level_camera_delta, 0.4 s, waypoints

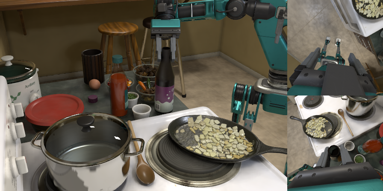R 73 357 932, 1 77 -64, -100 -1 -3, 34. L 452 281 872, 0 100 0, -91 0 40, 94. Camera 544, 0 47 88, 100 0 0

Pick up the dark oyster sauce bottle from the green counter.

R501504500500500500466 L500500500
